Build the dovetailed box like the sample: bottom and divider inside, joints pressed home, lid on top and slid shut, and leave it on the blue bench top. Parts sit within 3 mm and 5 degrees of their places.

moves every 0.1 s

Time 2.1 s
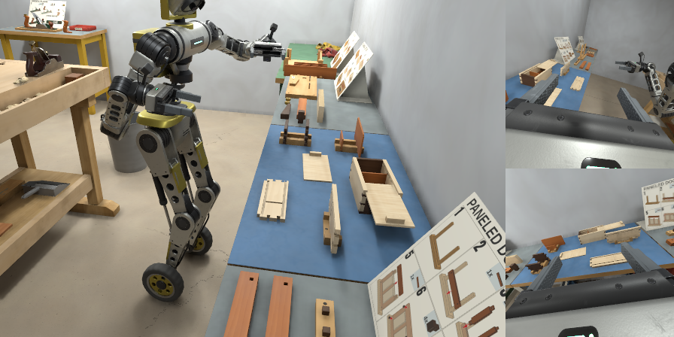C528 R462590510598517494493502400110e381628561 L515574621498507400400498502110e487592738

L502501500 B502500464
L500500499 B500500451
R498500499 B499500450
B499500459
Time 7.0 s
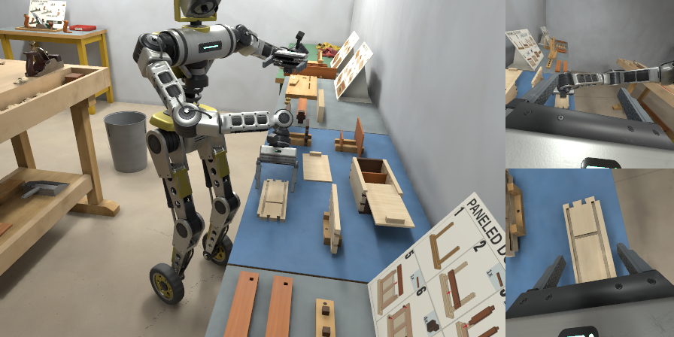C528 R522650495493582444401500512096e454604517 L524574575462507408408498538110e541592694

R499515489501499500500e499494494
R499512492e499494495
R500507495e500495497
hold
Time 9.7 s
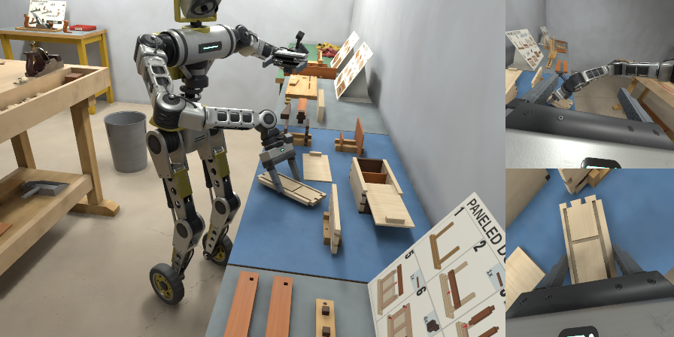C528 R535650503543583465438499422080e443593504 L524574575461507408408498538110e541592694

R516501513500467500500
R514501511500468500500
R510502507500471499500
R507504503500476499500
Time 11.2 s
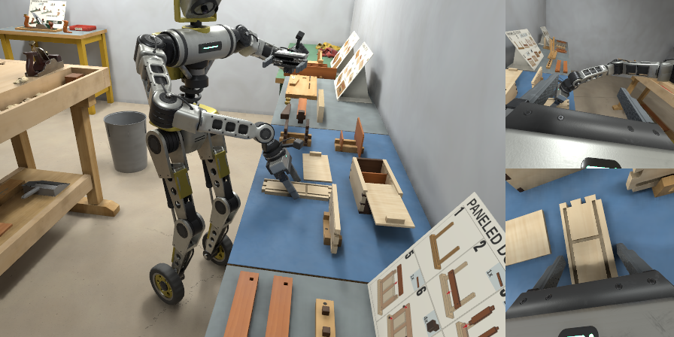C528 R541655507555583492486499401096e441591502 L524574575461507408408498538110e541592694

R500487500
R497472499501501500500
R485461494502503500500
R473458489503506499500
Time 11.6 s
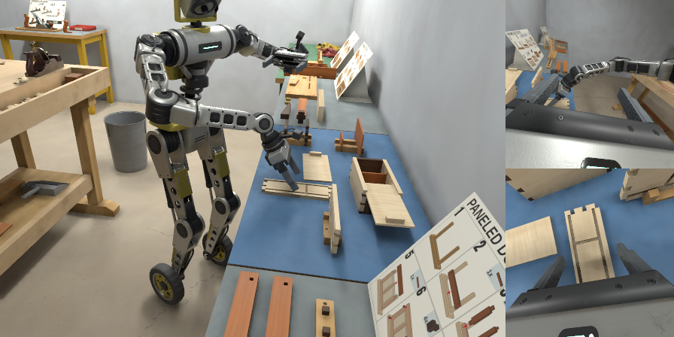C528 R538645506555583492484501401096e438587499 L525574575461507408408498538110e541592694

R464457486504508498500
R458459485505509498500
R455462483505511499500
R454463482504512498500
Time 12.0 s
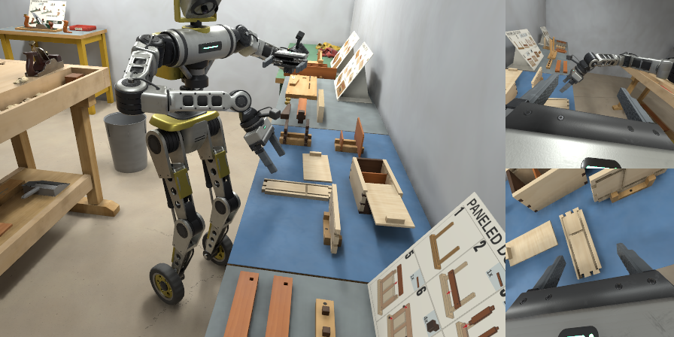C528 R521627500556582489471508405096e419579494 L524574575461507408408498539110e541592694

R453464482502512498500
R453465481501512498500
R453465480499512498500
R453464480497512499500
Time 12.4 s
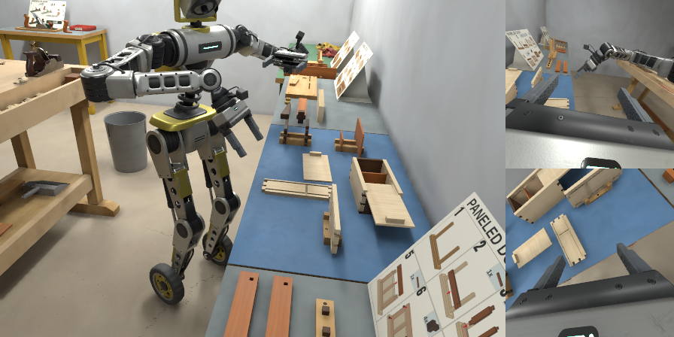C528 R501612492557580480455510411096e398572495 L524574575461507408408498539110e541592694

R453464481495512500500
R456466482493512500500
R465473485493509501500
R476481488495506501500
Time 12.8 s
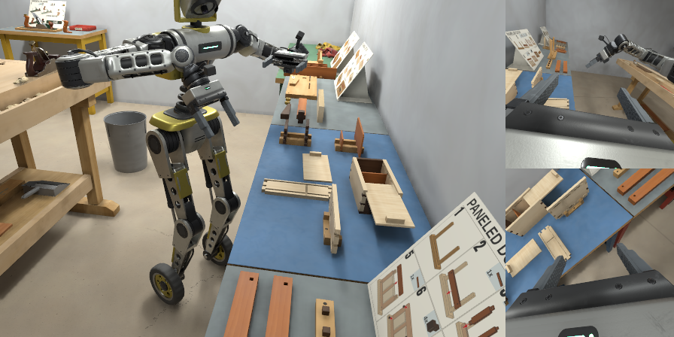C528 R484599485553577465442504419096e383566500 L524574575461507408408498539110e541592694

R488491494497503501500
R496497498
hold
hold
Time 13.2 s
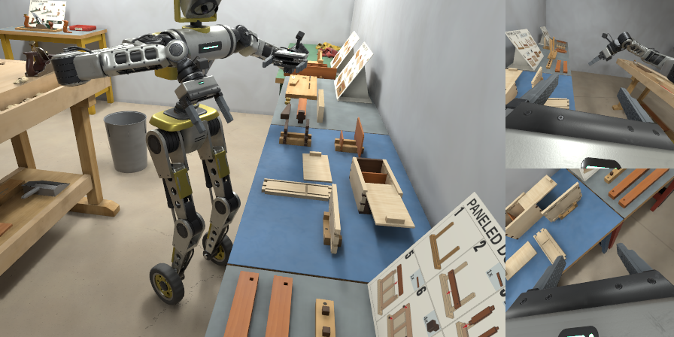C528 R480595483551577461439500421096e381565501 L524574575461507408408498538110e541592694

L502514506502499499460
L504529513504498498460
L506537520505497498460e483489527
L507539524504497499463e480487529
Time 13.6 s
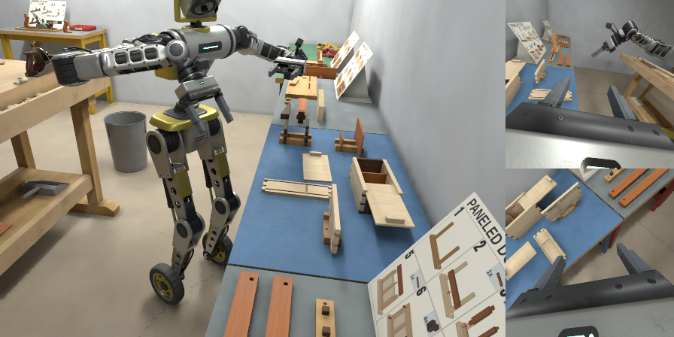C528 R480595483551577461439500421096e381565501 L526582579464511408407498537070e536590701

L507540526503498499500
L508539527504499499500
L508538527504498498500e473505519
L508541530505498498500e465518517
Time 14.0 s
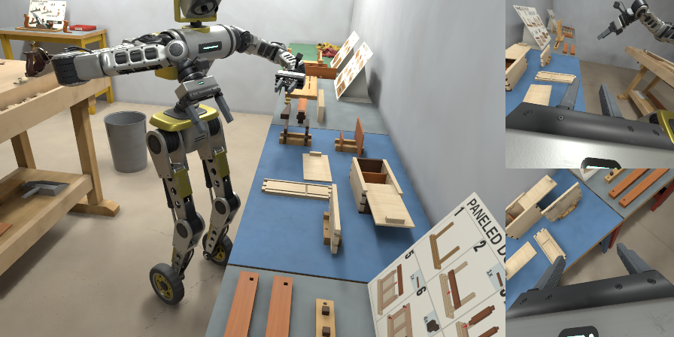C528 R480595483551577461439500421096e381565501 L529601591467517407406498533038e526588711

L511548536506497498500
L513551540509496498500
L513552542511494497500
L513551541515493495500
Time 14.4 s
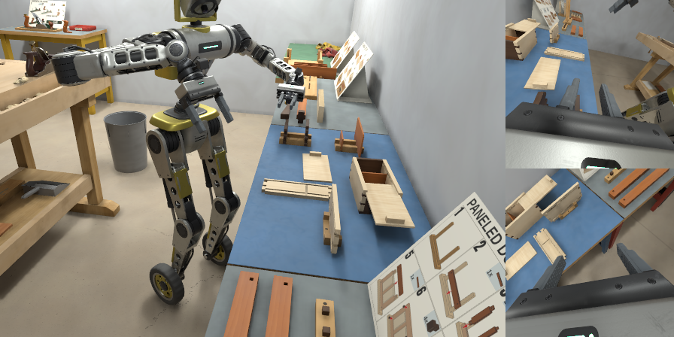C528 R480595483551577461439500421096e381565501 L535622608474529408404498526038e510593718

L514549540520492494500e481488512
L512542529520492495500e490491507
L507532511516494496500e501497501
L501525492510497498500e515501495
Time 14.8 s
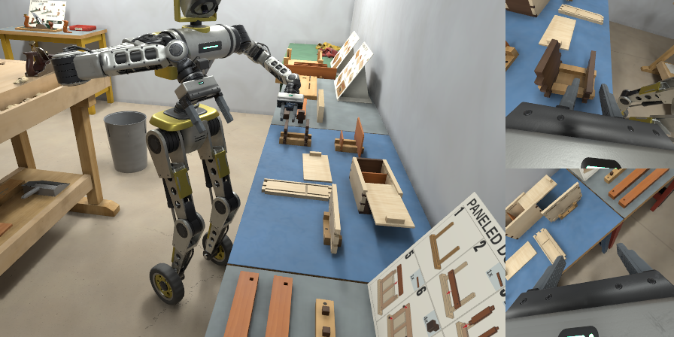C528 R480595483551577461439500421096e381565501 L539638620486552416401500517038e506590721

L498521479e525502490
L497519476e526505487
L497517477501500500500e521509486
L497511483e512509490
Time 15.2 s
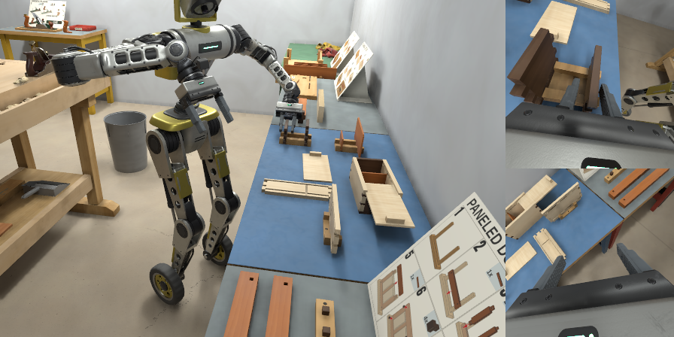C528 R480595483551577461439500421096e381565501 L538647612488557419401500515038e515592716

L499504492e505505495
L499501499e501501499
Le500499501
hold
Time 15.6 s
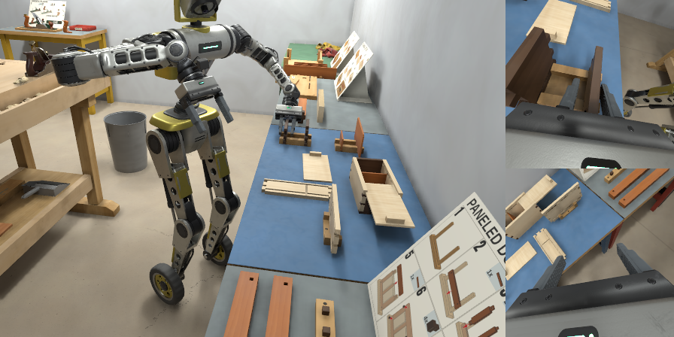C528 R480595483551577461439500421096e381565501 L538649609488558419401500515038e517593715

hold
L500500500500500500463
hold
hold
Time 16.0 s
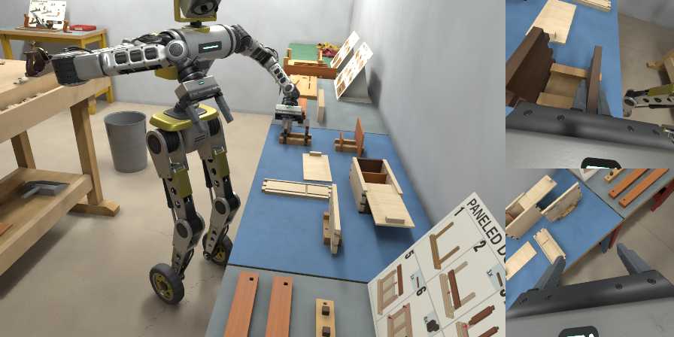C528 R480595483551577461439500421096e381565501 L538649609488558419401500515012e517593715

hold
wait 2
L501489500499501498500
L501478500499504496500
L501479498499511489500
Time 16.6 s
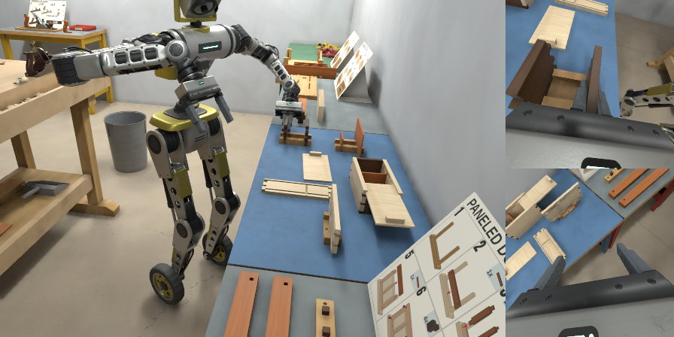C528 R480595483551577461439500421096e381565501 L538644609487558419402504519012e518590716

L500486496497519482500
L499492493496521479500
L498493490496522478500
L497494487497523478500
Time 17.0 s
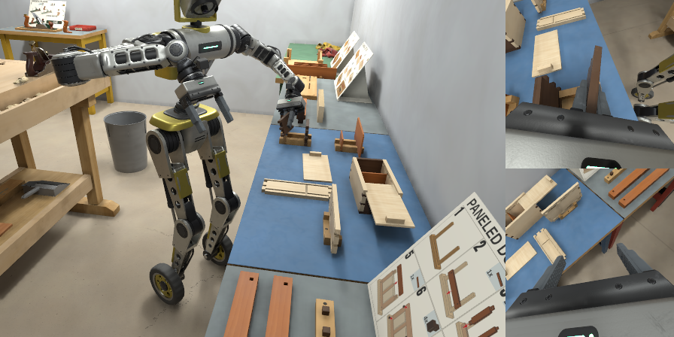C528 R480595483551577461439500421096e381565501 L537640605480559422419535547012e520592714

L497496484497523478500
L497496479497522478500
L495495475497522478500
L494495472496522478500
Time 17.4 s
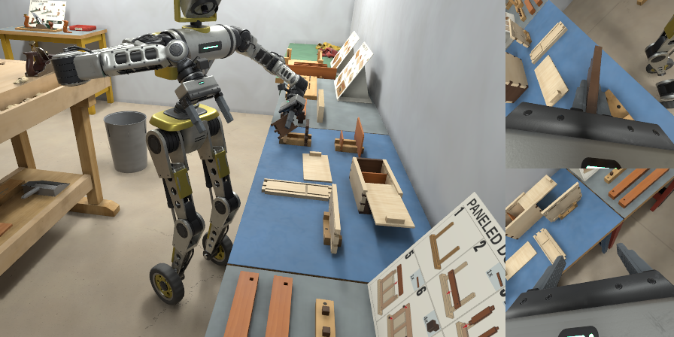C528 R480595483551577461439500421096e381565501 L535638596475563427455559567012e526599706

L494495469496522478500
L493493465497522477500
L492492461497522477500
L491492457496522478500
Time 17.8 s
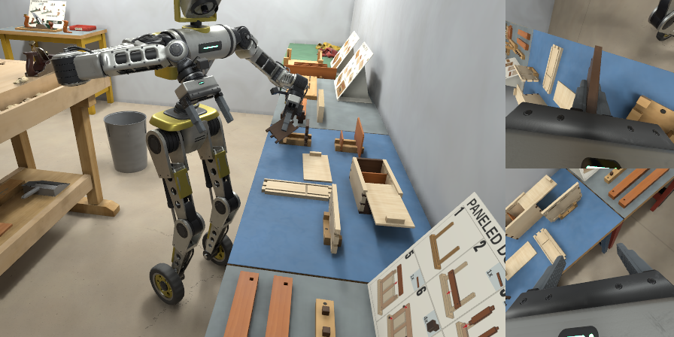C528 R480595483551577461439500421096e381565501 L532636580473569433501570571012e532609689

L490491455496522478500
L489490452497522478500
L488490450497522478500
L488490447497522478500
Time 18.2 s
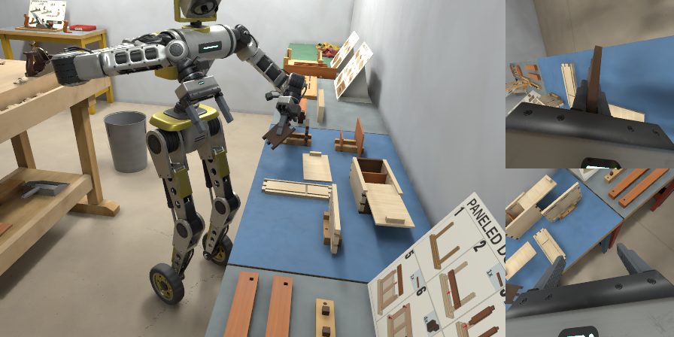C528 R480595483551577461439500421096e381565501 L527632559475574438547565560012e539614665

L487490445496522478500
L486490444496522478500
L485490444496522477500
L485492443496522477500
